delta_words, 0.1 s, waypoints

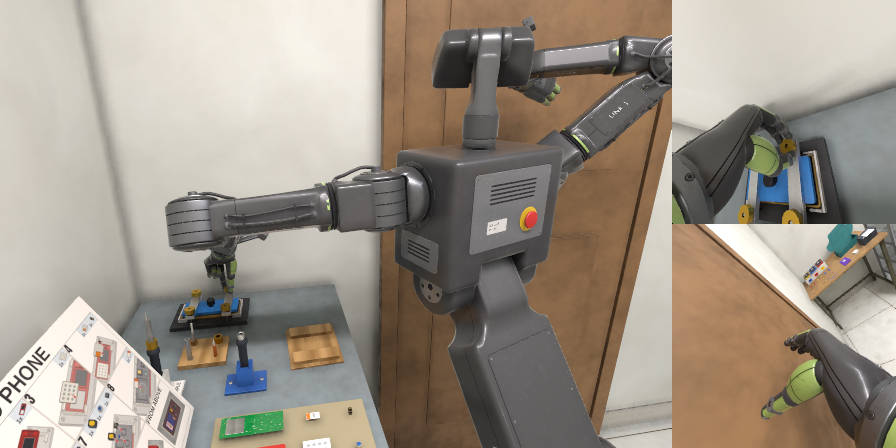R 516 -8 1129, 9 14 99, 97 20 -12, 96, tips 15 -12 123, 21 106 124, 4 106 125, -13 107 122, -28 104 102. L -315 515 1009, 0 100 -1, 46 -1 -89, 18, tips 15 -31 124, 24 -64 125, 6 -64 125, -11 -42 56, -22 -42 51. Base. Camera 578, -1 32 95, 100 2 0

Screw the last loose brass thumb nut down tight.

R right 1 down 1 near 1 L down 2 away 1 cw 14 close 14t501485495i498510497m500507498r500500500l500500500 B500500500
